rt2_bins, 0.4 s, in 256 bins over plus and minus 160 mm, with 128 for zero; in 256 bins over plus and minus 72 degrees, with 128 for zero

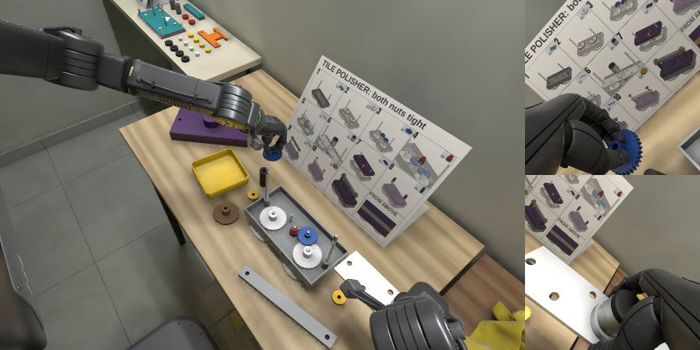R 471 -261 197, -1 2 -100, 100 0 -1, 50, tips 13 8 105, 20 71 106, 5 71 105, -8 36 47, -18 35 42. L 563 176 139, 1 1 -100, -100 4 -1, 8, tips 13 -29 105, 20 -48 105, 5 -51 105, -8 -35 49, -18 -35 44. Base. Camera 213 -239 724, 38 49 -79, 80 -60 0

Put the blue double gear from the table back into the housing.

0 128 128 128 128 128 128 143 128 128 128 128 128 128 128 128 128 128 128 128 128 128 128 106 65 141 130 128 130 255 128 128 128 128 128 128 128 128 128 128 128 128 128 128 128 128 128 128
